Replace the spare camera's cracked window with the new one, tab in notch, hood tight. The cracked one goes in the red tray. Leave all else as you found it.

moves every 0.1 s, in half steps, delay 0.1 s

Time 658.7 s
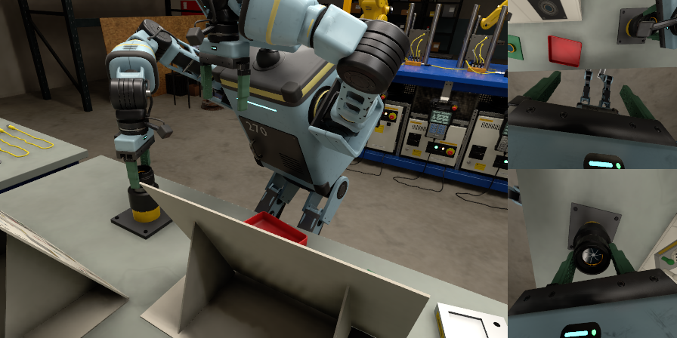C527 R431603436500600500498500400059e425530511 L485551433499600500431499573110e551522402

R500500500500388500500
R500500500500390500500
R499500502500390500500
R499502502500390500500
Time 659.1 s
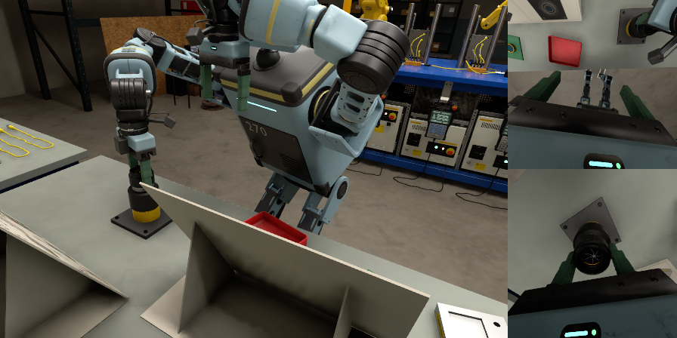C527 R431603436500600500572500431059e421536511 L485551433499600500431499573110e551522402

R499502502500390500500
R498502504500390500500e489516504
R497502503500388500500
R497502503500390500500
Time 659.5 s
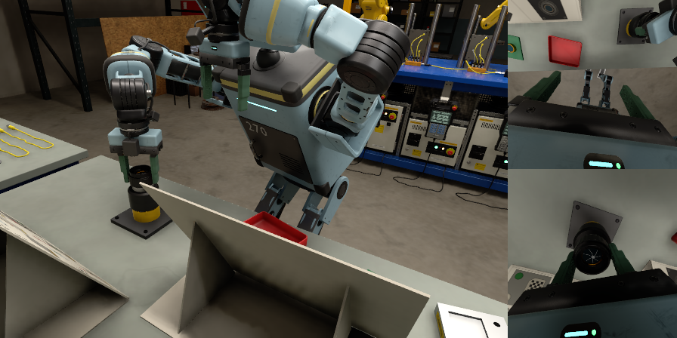C527 R432603436500600500600500507059e419540511 L485551433499600500431499573110e551521402

R497502503500390500500e492514503
R495502502500388500500
R495502502500392500500
R493502501498390499500
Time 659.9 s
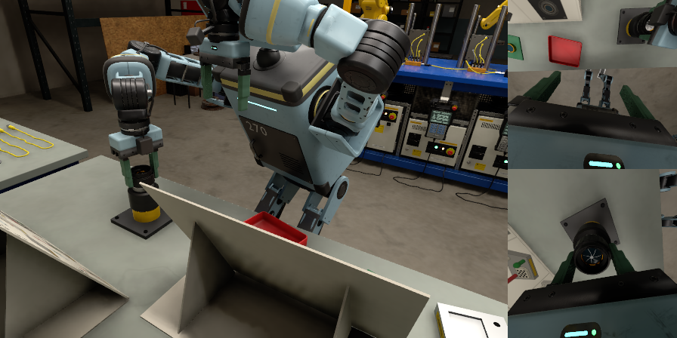C527 R432603436500600500562500579059e417544511 L485551433499600500431499573110e551521402

R493502501498390499500
R493502501499390502500e496510498
R494502499499390502500
R492502499497390501500
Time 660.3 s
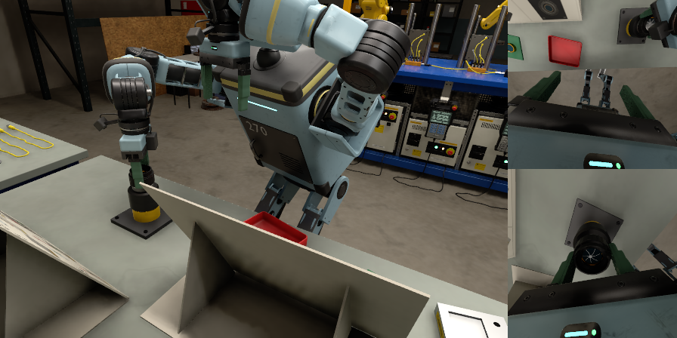C527 R432603436500600500483500599059e416547511 L485551433499600500431499573110e551521402

R493502497497390501500
R493502497497390501500e497506503
R495502496498390499500
R495502496498392499500
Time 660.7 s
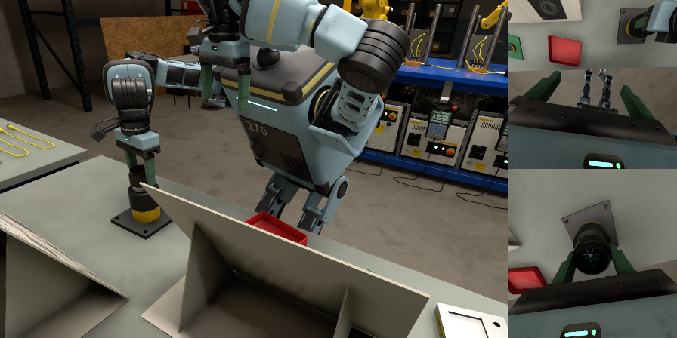C527 R432603437500600500415500553059e415549511 L485551433499600500431499573110e551521402

R495502496498414499500
R495502496498460499500
R498502495498490499500
hold
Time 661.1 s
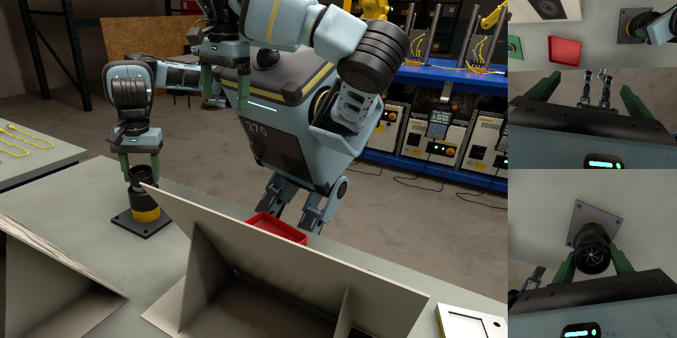C527 R431603437500600500400500497059e415551511 L485551433499600500431499573110e551521402

hold
R498502495498502499510
hold
hold
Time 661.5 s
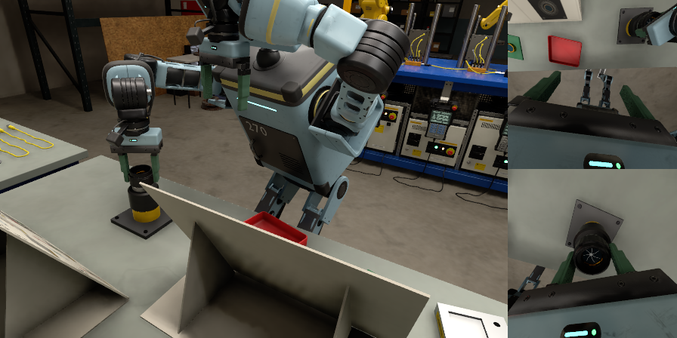C527 R431603437500600500400500497067e415551511 L485551433499600500431499573110e551521402

hold
R502500501500524500500
R500500500500568500500
R500498500500600500500e502488501
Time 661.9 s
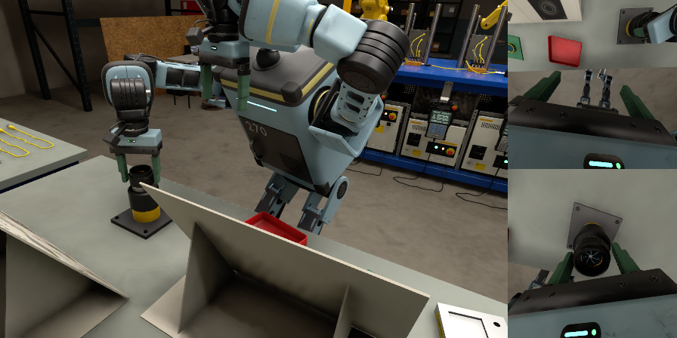C527 R431603436500600500401500511069e415551511 L485551433499600500431499573110e551522402

R500498500500610500500
R500500500500610500500
R500504500501610498500e504486500
R500498500501610498500
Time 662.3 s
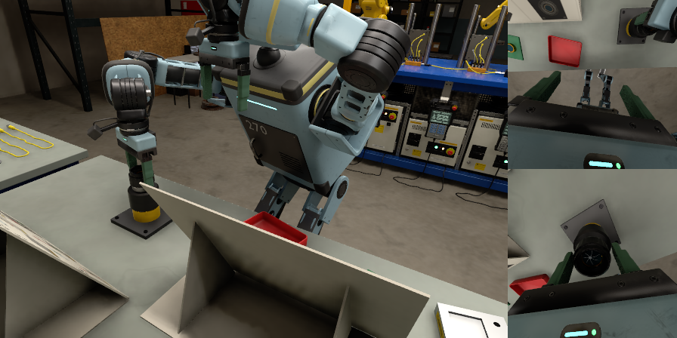C527 R431603436500600500440500580069e415549511 L485552433499600500431499573110e552521402

R500498500500610500500
R500498500500610500500
R500500500500612500500
R500500500500612500500e507480499
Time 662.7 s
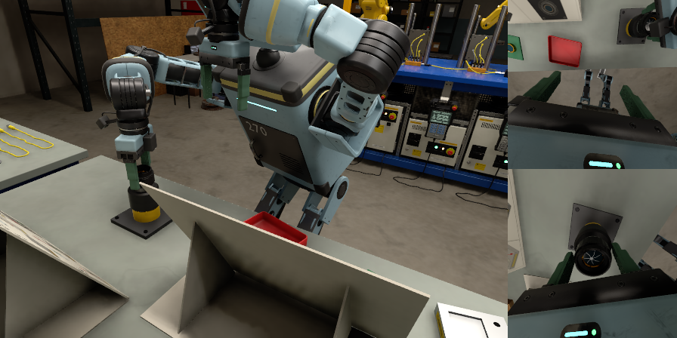C527 R431603436500600500520500598069e416546511 L485551433499600500431499573110e551521402

R500500500500610500500
R500500500500610500500
R499500502501610498500
R500500500501612498500
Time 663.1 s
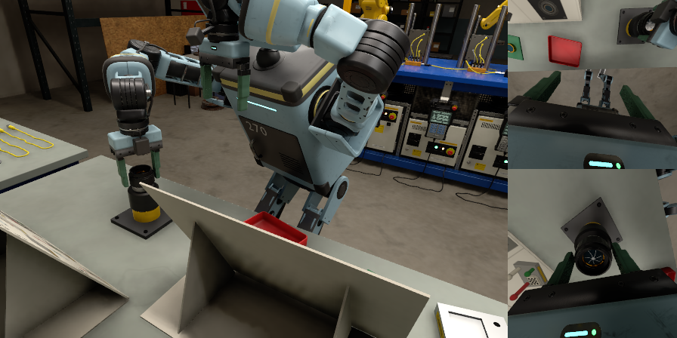C527 R431603436500600500586500552069e418542511 L485551433499600500431499573110e551521402

R498500499500612500500
R500500500500610500500e512476498
R500498500500610500500
R500500500500610500500
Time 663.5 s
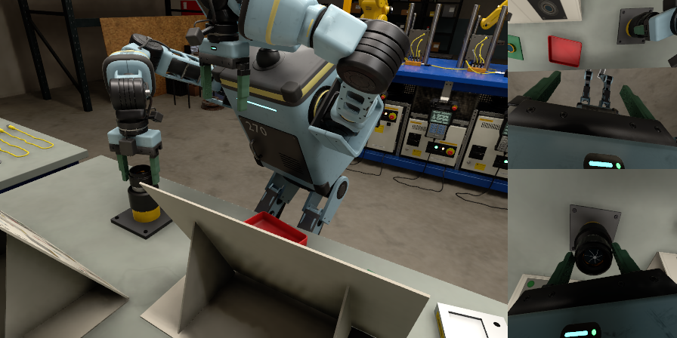C527 R431603436500600499596500471069e419539511 L485551433499600500431499573110e551521402

R500500500500610500500
R500500500501610498500
R500500500501610498500
R500500500500608500500e519474495
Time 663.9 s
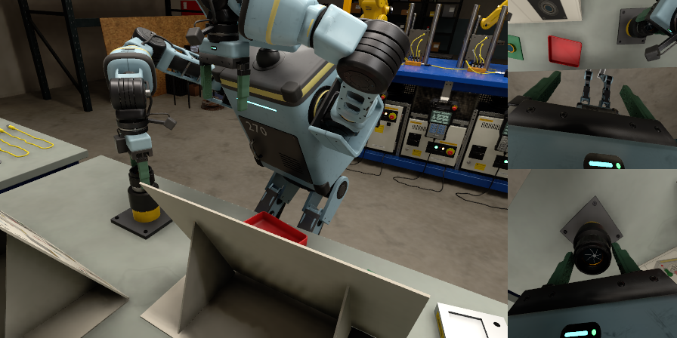C527 R431603436501600499543499410069e421535511 L485551433499600500431499573110e551521402

R500498500502612501500
R500498500500586500500
R498500499500542500500
hold
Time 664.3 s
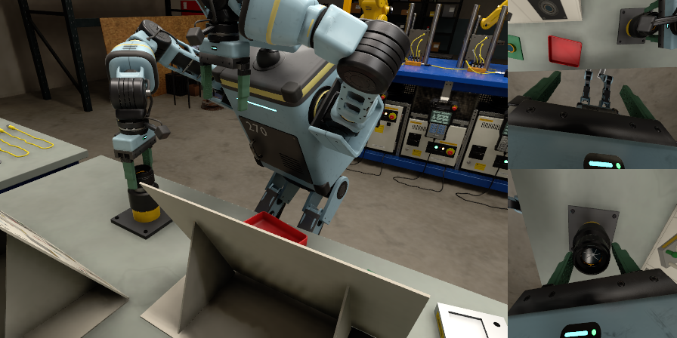C527 R431603436500600499475499403069e425530511 L485551433499600500431499573110e551522402

hold
hold
R500500500500500500460
R500500500500500500460
R500500500500500500460
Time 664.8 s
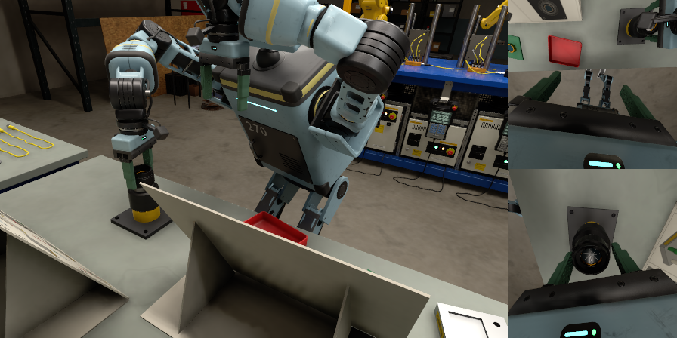C527 R431603436500600500474500403064e425530511 L485551433499600500431499573110e551522402

R499500497500500500490
R499500497500474500490
R499500497500430500490
R499500497498400499500
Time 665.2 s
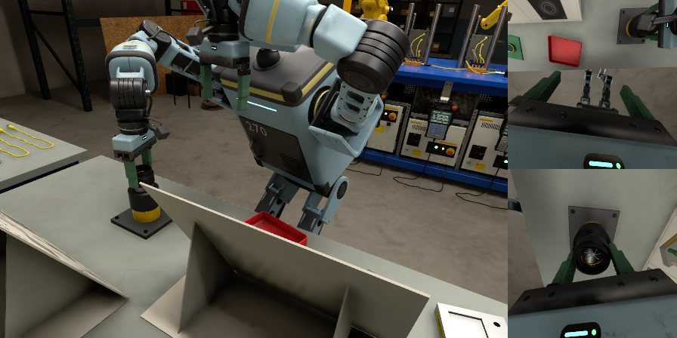C527 R431603437500600500481500402058e425531511 L485551433499600500431499573110e551522402

R501500498498390499500
R500500500498390499500
R500500500498388499500e488516503
R500500500498390499500
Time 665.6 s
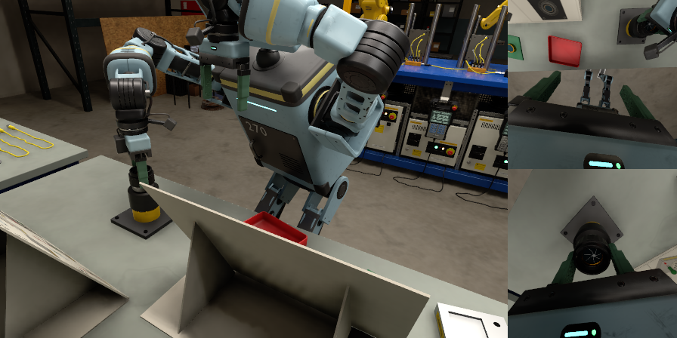C527 R431603436500600500556500417058e421536511 L485551433499600500431499573110e551522402

R499500502498388499500
R499500502498390499500
R498500504498390499500
R497500503498390499500e489516506
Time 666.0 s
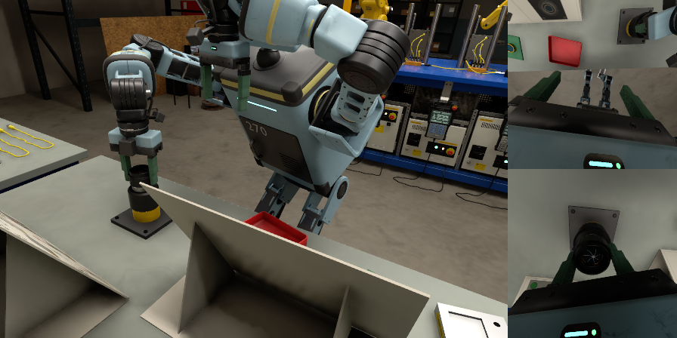C527 R432603436500600500599500486058e419540511 L485551433499600500431499573110e551521402

R497500503498388499500
R497500503500390500500
R495500502500388500500e493514501
R495500502500390500500
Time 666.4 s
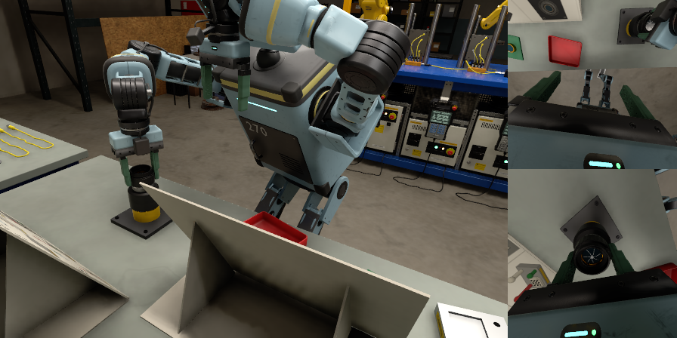C527 R432603436500600499577500564058e417543511 L485551433499600500431499573110e551522402

R493502501500392500500
R493502501500390500500
R493502501499388502500e495512502
R494502499497390501500
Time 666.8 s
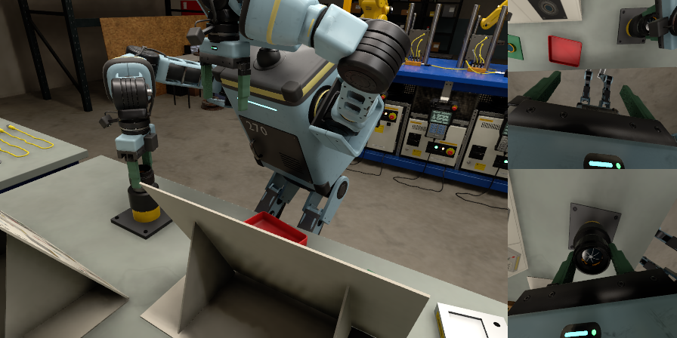C527 R432603436500600500504500600058e416547511 L485551433499600500431499573110e551521402

R492502499497390501500
R493502497497392501500e497506501
R493502497497390501500
R495502496497390501500
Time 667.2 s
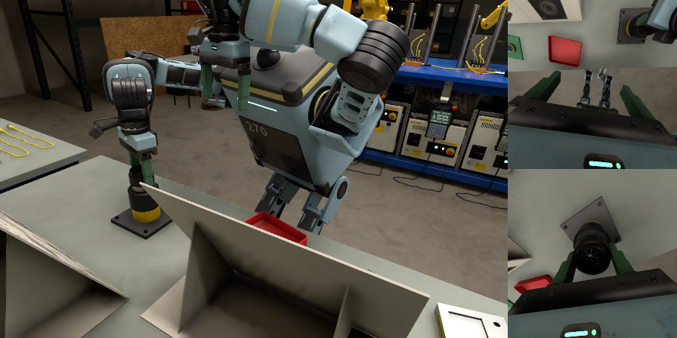C527 R432603437500600500429500570058e416549511 L485551433499600500431499573110e551522402

R495502496498390499500
R495502496498414499500
R495502496498460499500
hold
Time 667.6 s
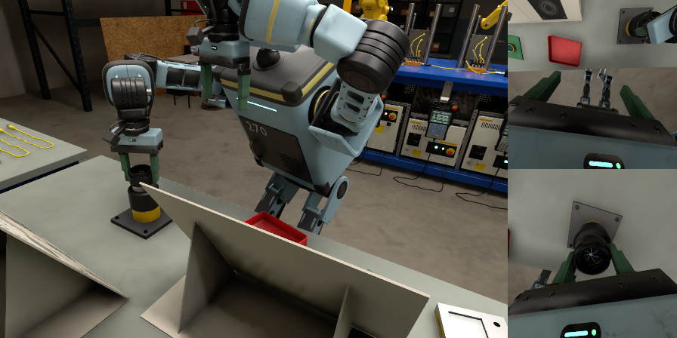C527 R431603437500600501400500501058e415551511 L485551433499600500431499573110e551522402

R498502495
hold
R498502495498500499511
hold
